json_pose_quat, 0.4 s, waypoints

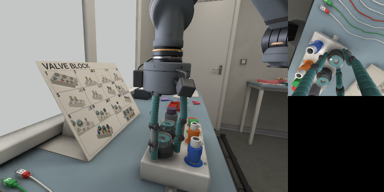R 537 226 74, -1 0 -100, 31 95 0, 57. Camera 496 542 269, 27 -94 -22, -96 -28 3
{"arm": {"position": [0.537, 0.226, 0.074], "rotation": [0.003, -0.157, -0.988, 0.002], "gripper": 0.057}}

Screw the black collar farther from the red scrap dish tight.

{"arm": {"rotation": [0.003, -0.104, -0.995, 0.002], "gripper": 0.048}}
